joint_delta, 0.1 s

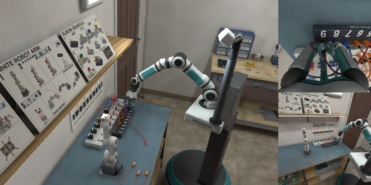R joints -16 44 87 13 40 -50, 673 217 71, 12 19 -98, 53 82 22, 8, tips 0 -6 145, 9 1 145, 5 11 144, -14 11 146, -13 -7 145. Torso joints 622. Base. Camera -298 1647 1289, 44 -72 -53, -84 -55 5

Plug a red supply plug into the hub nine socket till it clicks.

R500502499502498499514t500525480i466507468m484473474r525472471l532514472 B500500500
